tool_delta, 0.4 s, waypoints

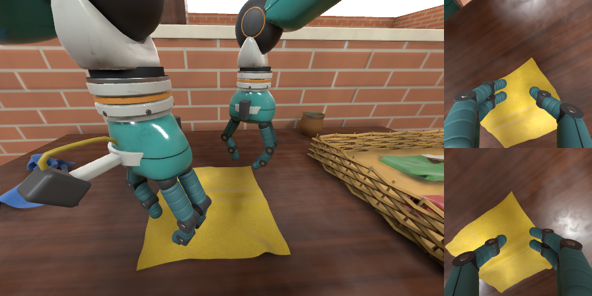R 57 182 288, 0 100 0, 88 0 -48, 37, tips 0 -28 146, 12 27 146, -12 26 146. L -73 182 134, 0 100 0, -88 0 48, 37, tips 0 28 146, 12 -27 147, -12 -26 147. Base. Head 0 29. Camera 261, 0 48 88, 100 0 0

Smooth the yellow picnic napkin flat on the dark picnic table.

R511416507499501444499t500500500i500500500m500500500 L471454507501500445501t500499500i500500500m500500500 B500500500
